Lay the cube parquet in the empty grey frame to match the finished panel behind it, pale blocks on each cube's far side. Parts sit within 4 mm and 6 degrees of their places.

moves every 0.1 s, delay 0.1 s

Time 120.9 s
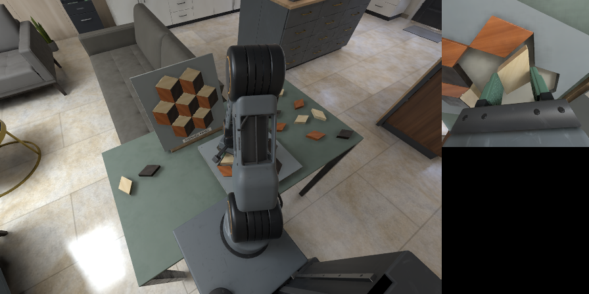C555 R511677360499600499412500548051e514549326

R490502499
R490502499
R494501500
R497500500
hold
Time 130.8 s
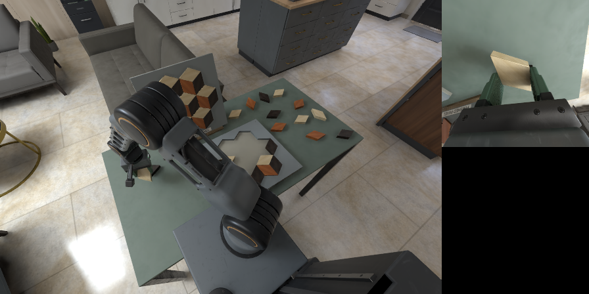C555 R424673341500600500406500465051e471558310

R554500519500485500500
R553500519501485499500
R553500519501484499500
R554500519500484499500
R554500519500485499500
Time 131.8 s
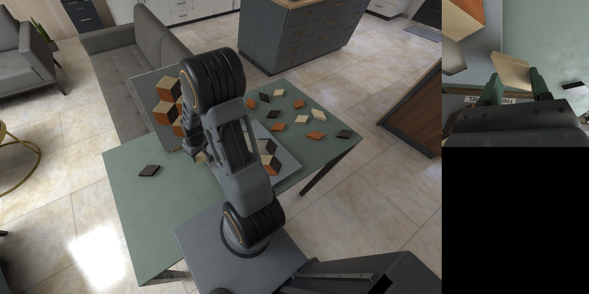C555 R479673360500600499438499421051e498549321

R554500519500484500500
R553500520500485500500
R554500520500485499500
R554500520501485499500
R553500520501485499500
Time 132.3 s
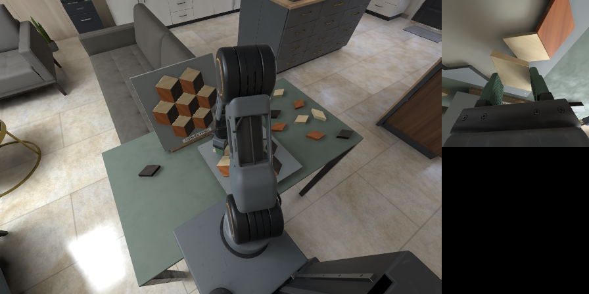C555 R507673370499600500462499407051e513550326

R553500519500484499500
R554501520500484499500
R554503520500485500500
R552505519500485500500
R547506517500486499500
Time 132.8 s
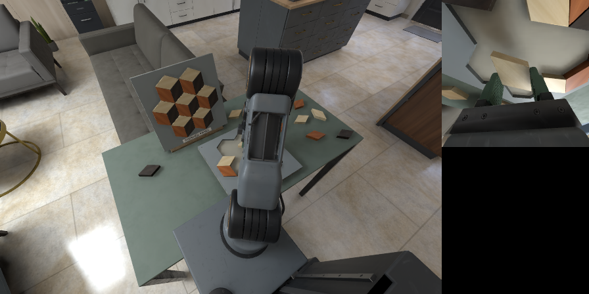C555 R534674379499600499489499401051e527554331

R539507515500489499500
R529507511500492499500
R517506507501495500500
R508504504501497500500
R503502502
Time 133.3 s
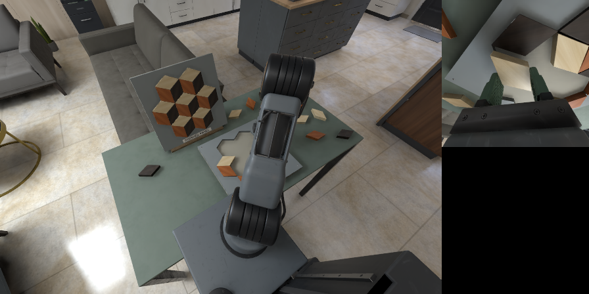C555 R548677384499600500503500400051e534559335

hold
hold
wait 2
R500503500
R500507500
R500511500
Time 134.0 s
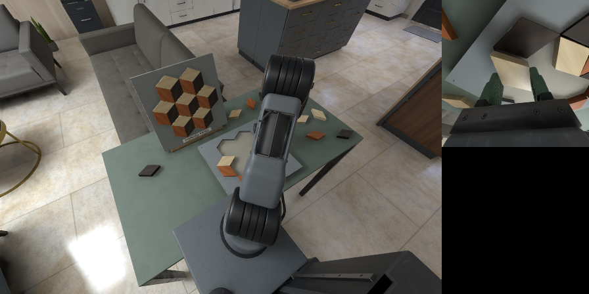C555 R548679384499600500503500400051e534560336

R500513500
R502511501
R504506502500500499500
R503503502
R501502501500500500506
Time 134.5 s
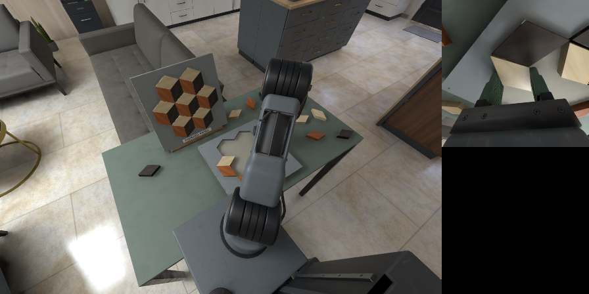C555 R549683385500600500503500400051e536563338

R501501501500500500500
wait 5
R501500500500500500510
R501500500500500500507
hold
hold
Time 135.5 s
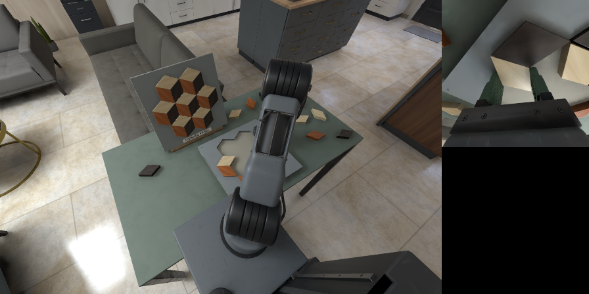C555 R549683385499600499503499400051e536564338

hold
hold
hold
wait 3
R500495501500500500510
R501490502
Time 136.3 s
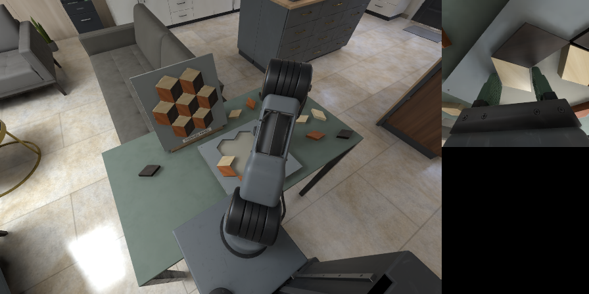C555 R549683385500600499503499400058e535563338

R506485506500501500500
R514484511500502500500
R524485521500503500500
R533488529500504500500
R538495534500504500500
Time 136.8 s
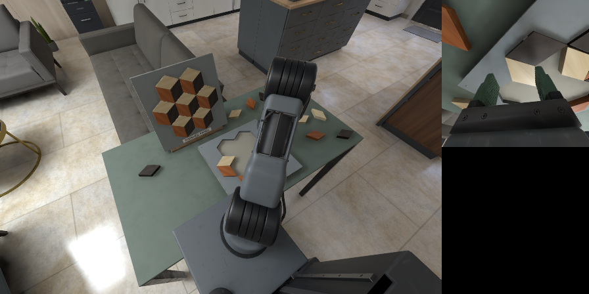C555 R558675393500600499499499400068e539564338

R538501534500504500500
R537506534500504500500
R535510531500504499500
R529514525501504499500
R521515519501503500500
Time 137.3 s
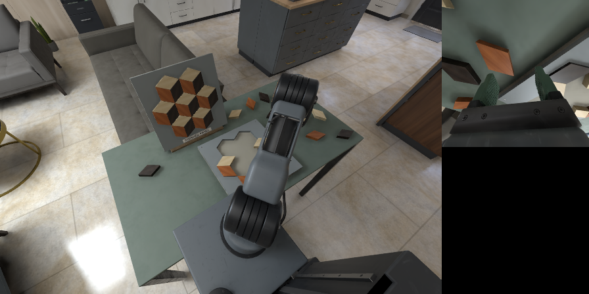C555 R575678408500600499492499400068e548582345

R512512511
R506509506
hold
hold
hold
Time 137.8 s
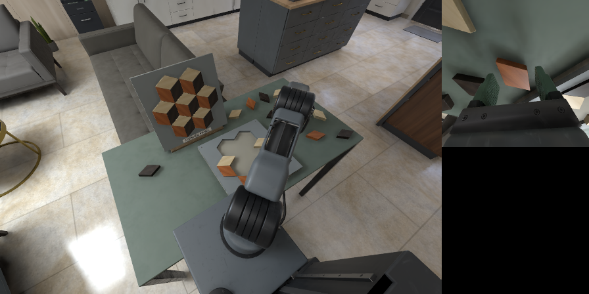C555 R580683413499600500490499400068e550588347

hold
hold
R497503501
R494505501500499499500
R493507501
R494507501500499500500
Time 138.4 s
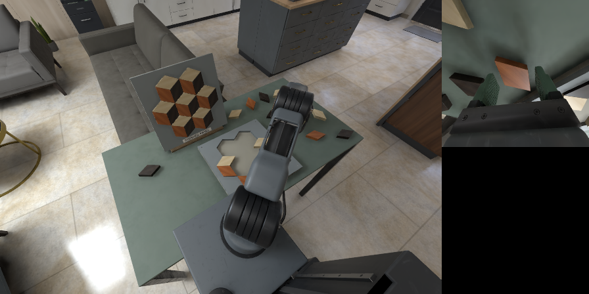C555 R578684413500600500491500400068e549589347

R496506501
R498505501
hold
hold
hold
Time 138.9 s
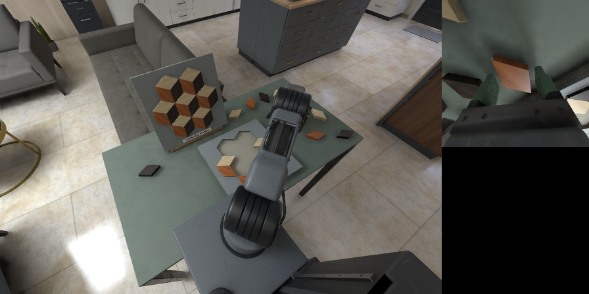C555 R577686413500600500492500400068e549590348

R500500500500500500480
hold
hold
hold
hold
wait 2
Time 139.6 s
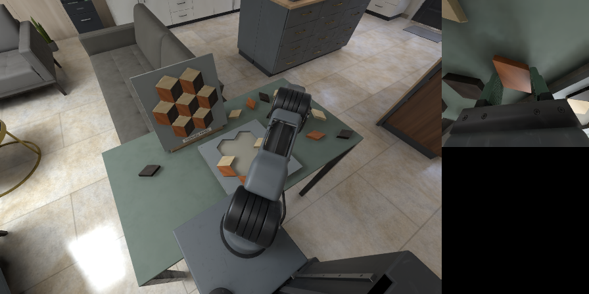C555 R577686413500600500492500400051e549590348

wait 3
R500493500
R499485499
R497476496500502500500
R494473491500506500500
R489475484500511500500
R485480476500515500500
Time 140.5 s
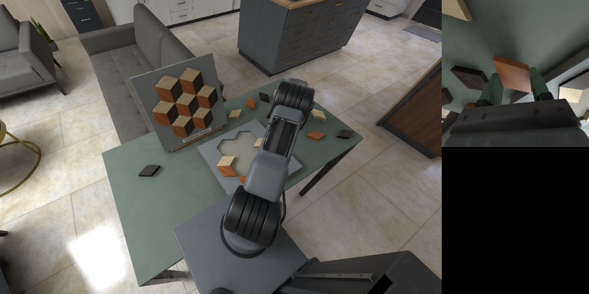C555 R574676409500600500483500401051e546579344

R482489472499518500500
R482496471499519500500
R481500470500519500500
R481500470500519500500
R480500470500520501500
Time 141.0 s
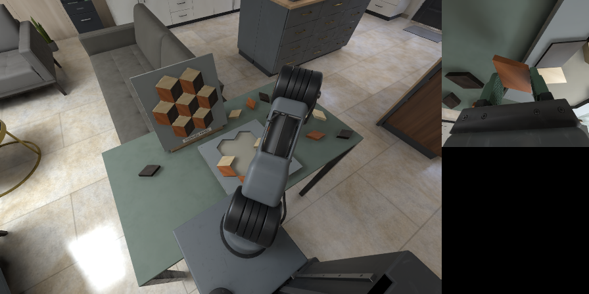C555 R566673396500600500455500411051e542565337

R481500471499519501500
R481501471499519500500
R481502471500519500500
R481505471500519500500
R483506473500517500500
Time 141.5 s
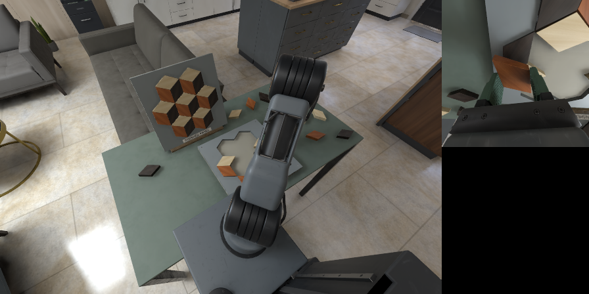C555 R556673381500600500427500432051e537556331

R486507478499514500500
R490506484500510500500
R494505491500506500500
R497504496500503500500
hold
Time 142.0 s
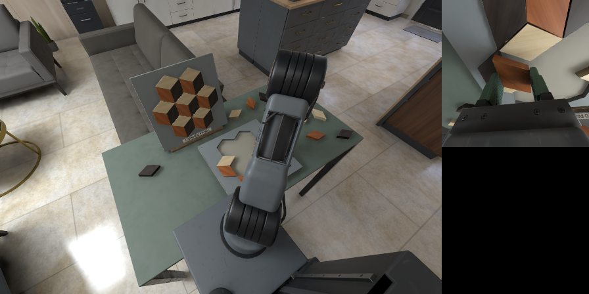C555 R550677372500600500415500447051e536555330

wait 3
R500500500
hold
hold
R500502500
R501504500
R501506500
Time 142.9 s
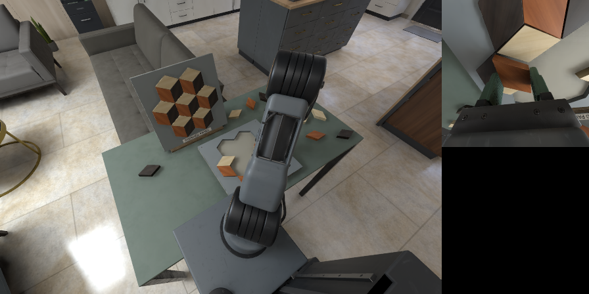C555 R550678372500600499415500448051e536555330

R500506500
R500507499
R500507500
R501507500
R501505500
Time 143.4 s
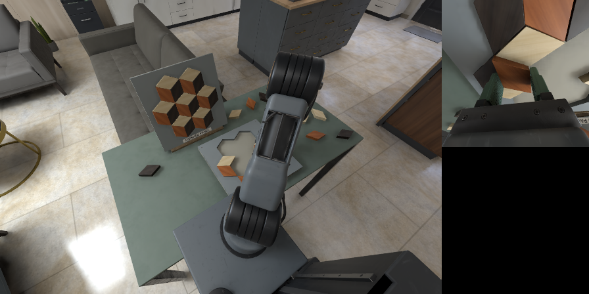C555 R550681372500600499415500448051e537557332

R501503500
R500501501
R500500501
hold
hold
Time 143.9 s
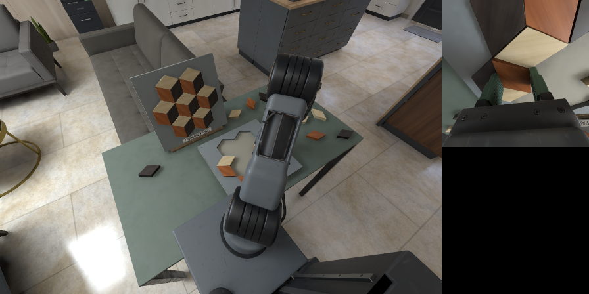C555 R550682372500600499415500448051e537558333

R500500500500500500517
hold
hold
hold
hold
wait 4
